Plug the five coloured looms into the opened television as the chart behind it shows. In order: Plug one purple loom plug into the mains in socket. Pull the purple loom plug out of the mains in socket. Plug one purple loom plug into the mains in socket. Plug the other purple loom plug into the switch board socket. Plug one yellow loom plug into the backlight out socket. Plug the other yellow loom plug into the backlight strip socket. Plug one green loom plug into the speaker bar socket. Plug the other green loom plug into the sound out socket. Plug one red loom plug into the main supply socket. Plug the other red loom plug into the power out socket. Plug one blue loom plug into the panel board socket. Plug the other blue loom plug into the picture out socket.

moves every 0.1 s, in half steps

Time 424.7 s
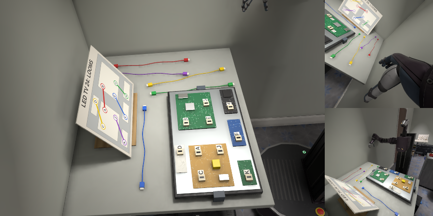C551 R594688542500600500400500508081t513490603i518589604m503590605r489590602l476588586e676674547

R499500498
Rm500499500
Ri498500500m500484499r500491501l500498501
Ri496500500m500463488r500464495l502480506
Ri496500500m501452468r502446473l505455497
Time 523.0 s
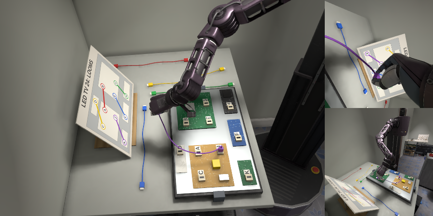C551 R482714418487590542404500471006t513526604i513551605m506538552r491535547l482535543e543644458

R502496501
hold
hold
hold
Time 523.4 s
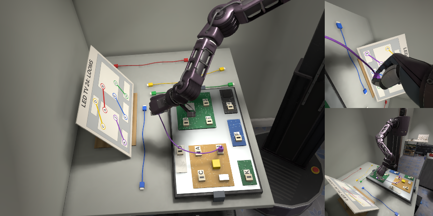C551 R482713418487590542404500471006t513526604i513551605m506538552r491535547l482535543e542644458

R509494497496500499500
R517492493493500496500
R527488487484502491500
R537482482475502486500
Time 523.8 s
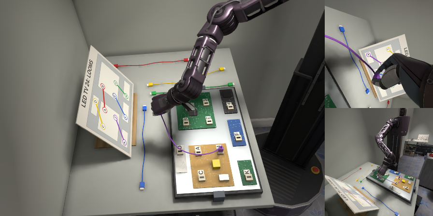C551 R484712416490592537404501472006t513526604i513551605m506538552r491535547l482535543e542643461

R549478477469502484500
R554476474465502483500
R556478473463500485500
R559480472461500484500
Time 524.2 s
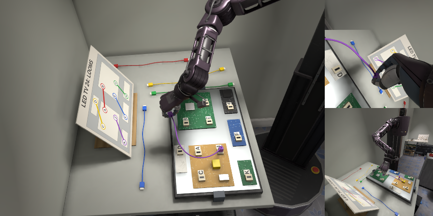C551 R495708411501599514404505472006t513526604i513551605m506538552r491535547l482535543e541640471

R559484472462498487500
R559486472462498488500
R561490470459496490500
R564496469459494490500
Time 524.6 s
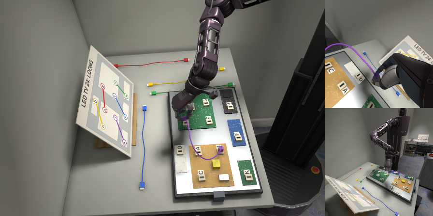C551 R507706404510599487405505468006t513526604i513551605m506538552r491535547l482535543e542639479

R567502466461494492500e511506526
R568508460461496492500e514518517
R575516452461498492500
R579522447462504493500
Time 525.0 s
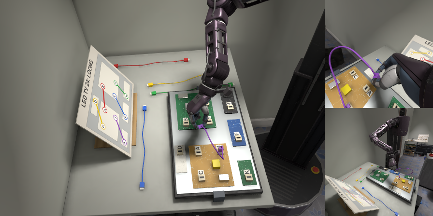C551 R521707395516590460406501465006t513526604i513551605m506538552r491535547l482535543e545643483

R583528439464512493500
R586534436467518492500
R587540434469522493500
R587544434473526494500e596598458
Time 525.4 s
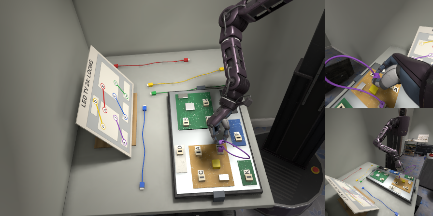C551 R538713381515577438403499475006t513526604i513551605m506538552r491535547l482535543e559662479

R588550437478526496500
R587554439482524497500
R578558448488518498500
R570560456490514499500e587542447
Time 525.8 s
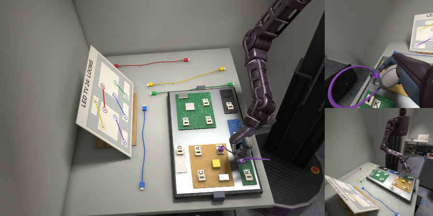C551 R555724369506568427400500492006t513526604i513551605m506538552r491535547l482535543e581678468

R547556470494508500500
R529552481498504501500i503483493r500501500
R512538493
R507524498
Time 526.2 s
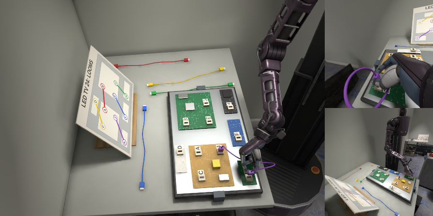C551 R562735365503566425400500496006t513526604i513551605m506538552r491536547l482535543e591682461

R502510499500500500500
R502502499
hold
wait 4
R498500499
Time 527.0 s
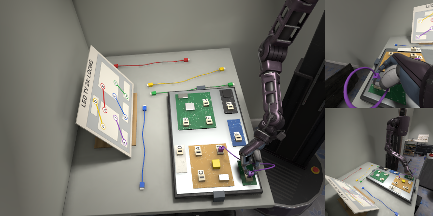C551 R562736365503566425400500496006t513526604i513551605m506538552r491536547l482535543e592682460

hold
hold
hold
R503502497501502498500
R502506494499504496500
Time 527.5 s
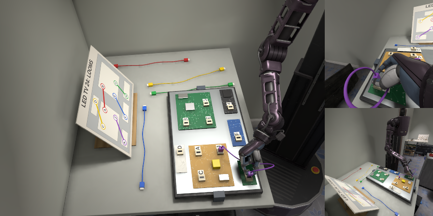C551 R562736365503566425400500496006t513526604i513551605m506538552r491536547l482535543e592682460

R502510494t502517495i503483494
R501512496503502497500
R502510499511502499500
R502508501519502499500
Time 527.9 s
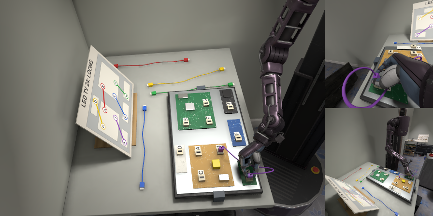C551 R562738364503568427400502498006t513526604i513551605m506538552r491536547l482535543e592682457

R502504501529502500500
R502502501537502501500
R504504501544502501500
R504504499544502501500
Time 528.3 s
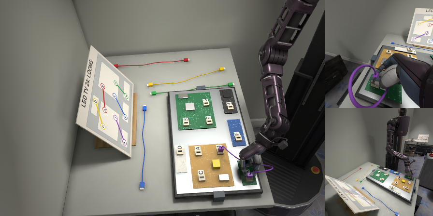C551 R561739365501583444400502500006t515526605i513551605m506538552r491536547l482535543e590681453

R503502497542500500500e489490455
R501502496540500500500
R501500496532502499500
R503502497521502500500
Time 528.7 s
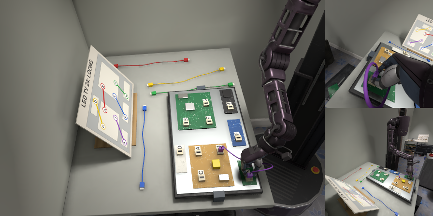C551 R562739365501595467400502502006t515526605i513551605m506538552r491536547l482535543e589679444

R502502499512500502500
hold
hold
hold
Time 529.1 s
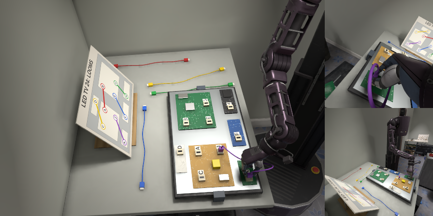C551 R562739365501596472400501502006t515526605i513551605m506538552r491536547l482535543e589679442

hold
hold
hold
hold
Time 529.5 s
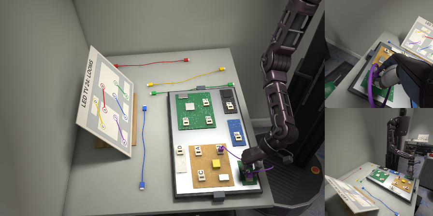C551 R562739365501596473400501502006t515526605i513551605m506538552r491536547l482535543e589679442

hold
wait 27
R502500501
Rt500520493i503481492
R502502501498498501500t502531486i506470484m500500501r500500501l500500501
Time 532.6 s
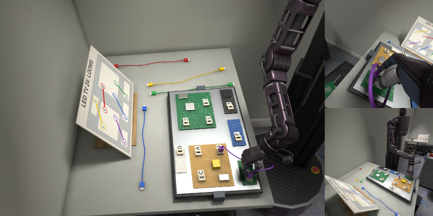C551 R562739365501596473400501502006t515526605i513551605m506538552r491536547l482535543e589679442

R504502501494494505500t504539477i509463475
Rt504539477i509462475
R504500501498498501500t504539477r500500499l500500499
Ri509462474
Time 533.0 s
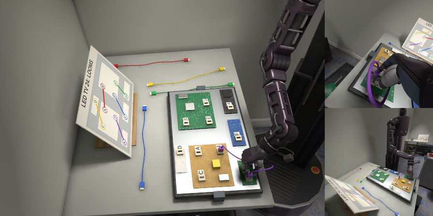C551 R562739365500595470400499499004t515528604i513551606m506538553r491536548l481535544e589679444

Ri509461474
hold
hold
hold
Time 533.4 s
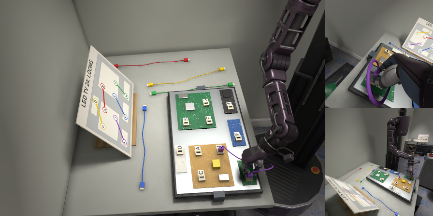C551 R562739365500595470400500499004t515528604i513552606m506538553r491536547l481535543e589679444

hold
hold
hold
R502504501498500501500
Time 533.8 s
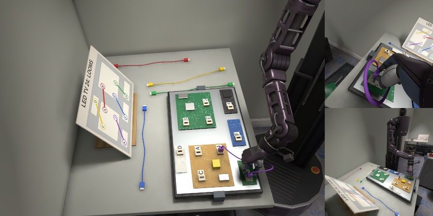C551 R562739365500595470400500499004t515528604i513552606m506538553r491536547l481535543e589679444

R502508501498498501500
R502510501499498502500
R502512501
R502512501
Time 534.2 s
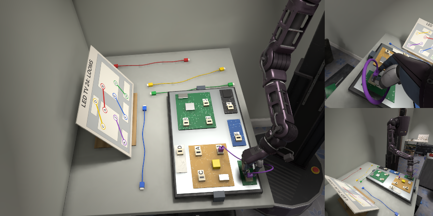C551 R562740365499595468400498498004t516528604i513551606m506538553r491536547l481535543e589679444

hold
hold
hold
hold
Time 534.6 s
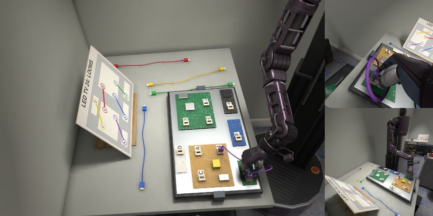C551 R562740365499595468400498498003t517529604i513552606m506538553r491536547l481535543e589679444

hold
hold
hold
hold
